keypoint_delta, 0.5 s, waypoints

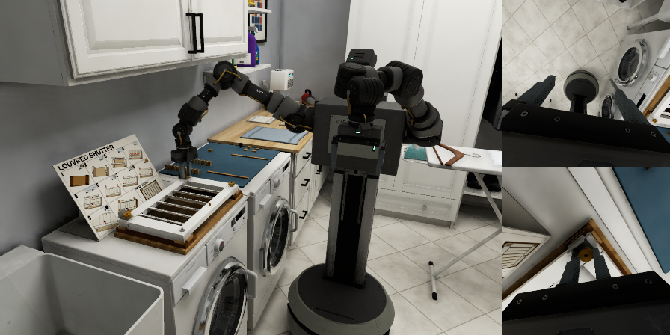R -297 609 1465, 0 100 1, 74 0 67, 25. L 293 357 910, 0 100 0, -92 0 40, 110. Base. Camera 692, 0 37 93, 100 0 0

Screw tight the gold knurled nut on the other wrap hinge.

R499500500504500478497501521 L500500501500500499500499499 B501500500
